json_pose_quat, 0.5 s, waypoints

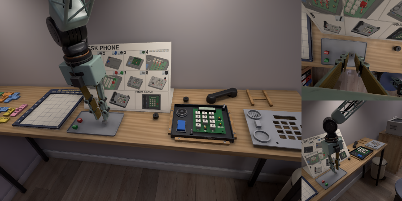R 829 -564 62, -2 0 -100, -100 5 2, 26. Camera 480 -83 520, 21 -77 -61, -98 -18 -11
{"arm": {"position": [0.829, -0.564, 0.062], "rotation": [0.006, 0.691, -0.723, -0.006], "gripper": 0.026}}

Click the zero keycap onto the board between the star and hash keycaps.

{"arm": {"position": [0.829, -0.565, 0.038], "rotation": [0.002, 0.684, -0.730, 0.000]}}
